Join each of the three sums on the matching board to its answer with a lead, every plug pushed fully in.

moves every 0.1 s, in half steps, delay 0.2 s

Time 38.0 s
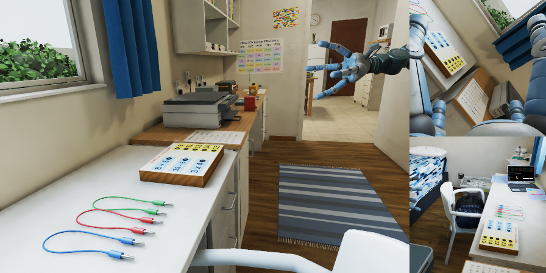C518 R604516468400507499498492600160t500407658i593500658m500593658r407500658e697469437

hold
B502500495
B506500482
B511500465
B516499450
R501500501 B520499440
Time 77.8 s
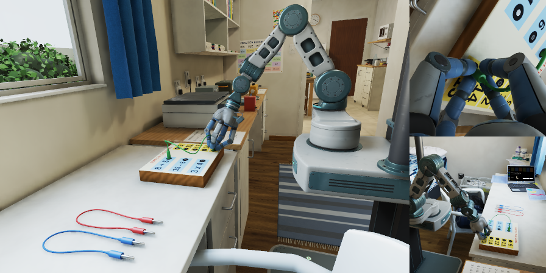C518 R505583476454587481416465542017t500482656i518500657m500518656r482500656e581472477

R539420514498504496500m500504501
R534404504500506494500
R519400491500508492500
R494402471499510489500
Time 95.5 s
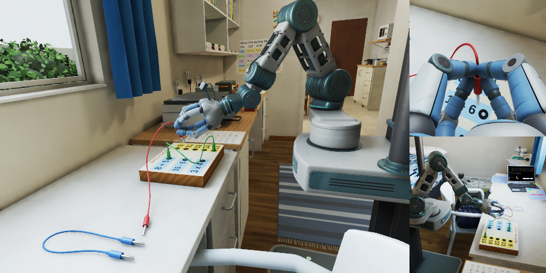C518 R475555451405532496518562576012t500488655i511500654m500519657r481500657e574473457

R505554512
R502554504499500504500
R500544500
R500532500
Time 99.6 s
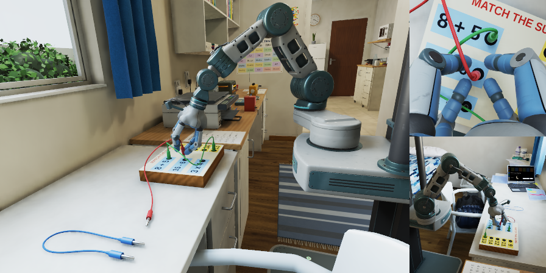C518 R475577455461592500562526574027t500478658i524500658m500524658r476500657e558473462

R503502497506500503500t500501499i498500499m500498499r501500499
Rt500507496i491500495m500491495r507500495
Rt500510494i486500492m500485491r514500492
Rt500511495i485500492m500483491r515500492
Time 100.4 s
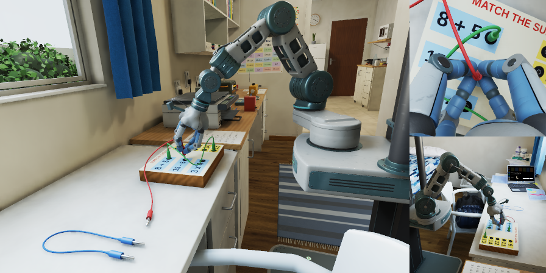C518 R476577455457590504561526575010t500486657i514500656m500515657r484500656e560473461

R504506504492500509500
R501512501
R500520500
R501524501t500512494i484500491m500481489r518500491
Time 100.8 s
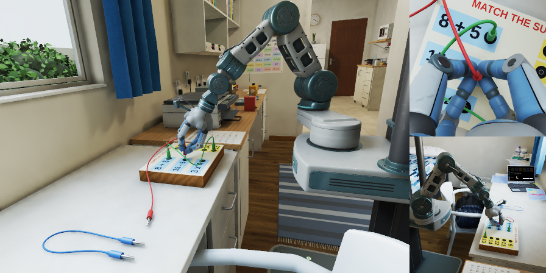C518 R477578456450587498558535573010t500486657i514500656m500515657r485500656e563473463

R500526500t500514492i481500489m500478487r520500489
R500526500t500515491i479500487m500476485r522500487
R500530500m500477486
R500530500i478500486
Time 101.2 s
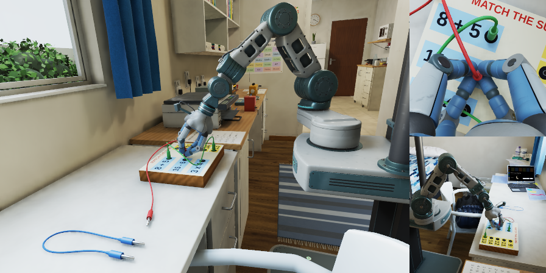C518 R477580456449586498558536573009t500486657i514500656m500514656r485500656e561474463

hold
R503514500
hold
hold
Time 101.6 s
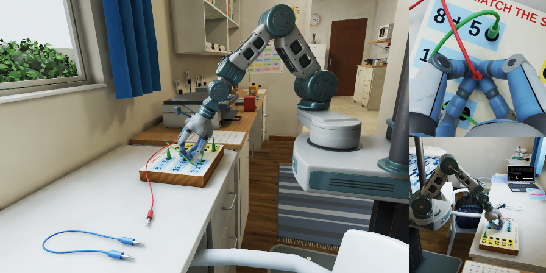C518 R477583456450586498558536573009t500486656i514500656m500514656r485500656e560475462

R500508500t500508496i488500494m500488494r511500494
R500504500t500501500i499500500m500501500r499500500
R500502500t500498500i502500500m500502500r498500500
R503498500t500496500i504500500m500504500r496500500
R508486500t500489499i511500499m500510500r489500500
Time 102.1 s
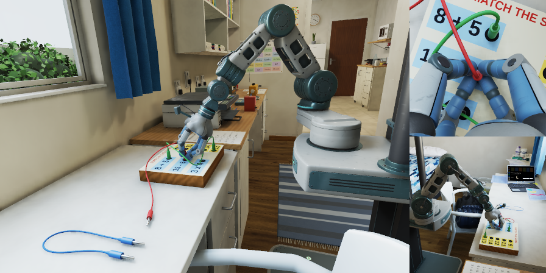C518 R477583456450587498558535573012t500485657i515500657m500516657r484500656e560475463

R518470500500500497500t500486500i514500500m500512500r488500501
R531446501500500494500t500491501i510500501m500509501r492500502
R541424499501500493500t500497501i504500501m500504501r497500501
R541410491501500490500
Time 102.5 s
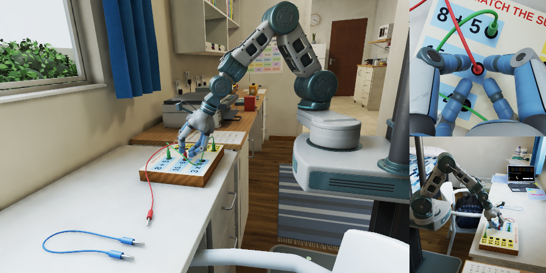C518 R480578456451587498559535573035t500472657i526500657m500526657r473500657e563473463

R533408479501500487500
R506414457501500484500
R484426437500500482500
R466454418500498482500
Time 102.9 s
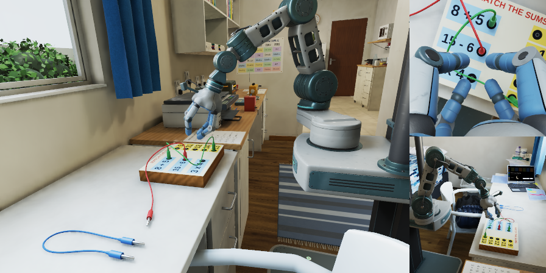C518 R488557451458591498561529573038t500472657i528500657m500528658r472500657e578465463

R459482409502498480500
R457508402502500480500e408524452
R455526403500500482500e411532449
R461534406501500484500
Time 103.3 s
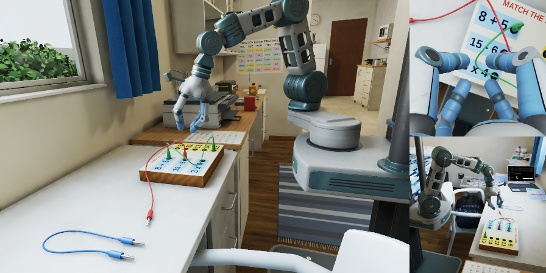C518 R481551435470595499564521574038t500472657i528500657m500528658r472500657e568466459

R461538408501500484500
R460544410499498483500
R462550414499498483500
R463556418501500484500
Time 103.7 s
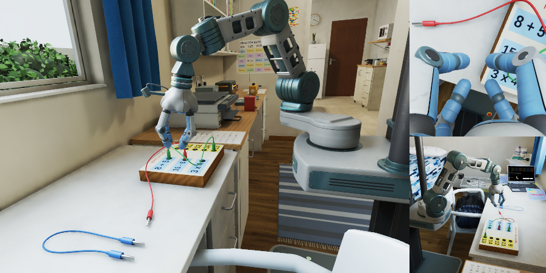C518 R473559415483599499566512574038t500472657i528500657m500528658r472500657e549473447

R466562421501500484500
R471570433499498486500
R476572449499498489500
R486558471e468544476
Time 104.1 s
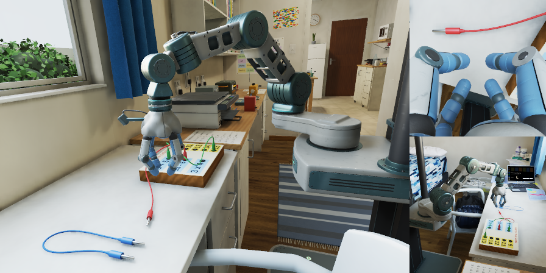C518 R466572397496600500567502575038t500472657i528500657m500528658r472500657e530483433

R495540490e488526492
R501520501
hold
hold
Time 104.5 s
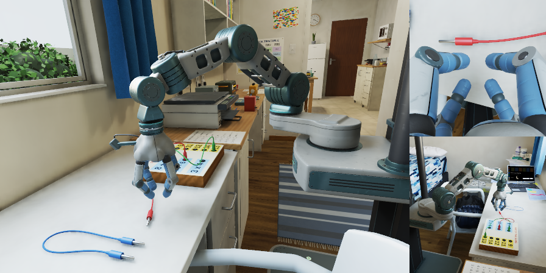C518 R464583392500600500566500575038t500472657i528500657m500528658r472500657e521492427

hold
R494506500t500505500i495500500m500495500r504500500
R487516499t500503499i496500499m500496499r504500499
R474528498t500504500i496500500m500496500r504500500
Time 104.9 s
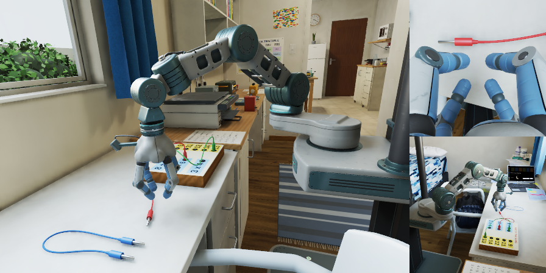C518 R463584392500600500566500575036t500473657i527500657m500527658r473500657e521492427

R464538498t500502500i497500499m500496499r504500499
R470544497i499500500m500499500r501500500
R482542500t500502499i496500499m500496499r504500499
R492530500t500500501i500500501m500501501r499500501
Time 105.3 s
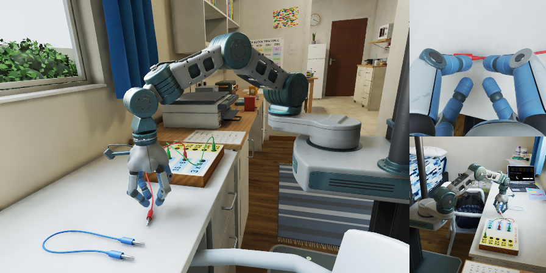C518 R457591391500600500566500575027t500477657i523500657m500523657r477500657e515498424

R497520500t500504501i497500501m500496501r503500501
R500510500i497500501r503500501
R501504499t500506500i495500500m500495500r504500500
Rt500502499i498500499m500498499r503500499
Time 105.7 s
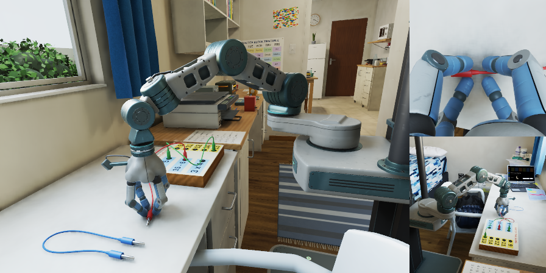C518 R456596391500600500566500575023t500479658i521500657m500521658r479500657e514501423

R501506501t500505497i495500497m500494496r507500496
Rt500504497m500495497
Rt500506498i495500498m500495498r508500497
hold
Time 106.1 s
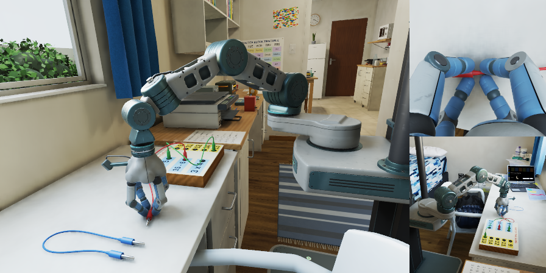C518 R456596391499600500566501575015t500481657i516500656m500515656r480500657e514501423

hold
R502504504
hold
R502498504
R500490503
R500474500
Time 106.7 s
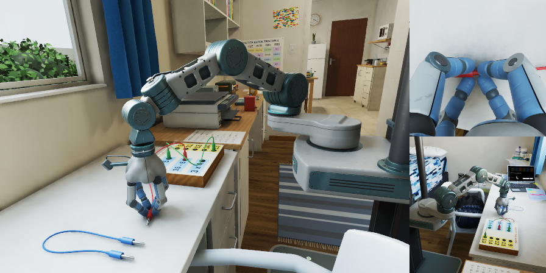C518 R456596391499600499566501575012t500481658i513500655m500513655r481500657e514501424

R501464499
R501470501
R500480500
R500490500
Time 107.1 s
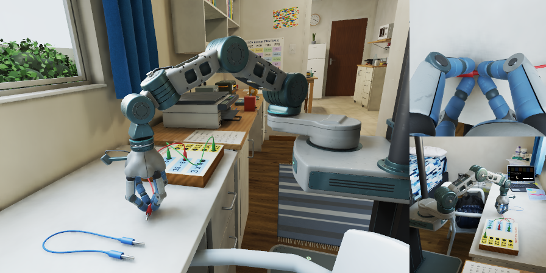C518 R456592391499600500566501575012t500482658i513500655m500513655r481500657e515498424

hold
hold
hold
R500492500499496501500t500506497i498500499m500497499r509500496
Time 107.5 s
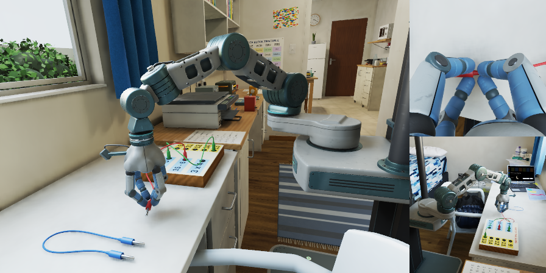C518 R456589391500600500566500575012t500482658i513500655m500513655r481500657e515497424

R500482503497492506500
R501466511496484510500
R502456521497476516500e543472533
R504450531495470520500
R505448539495468523500
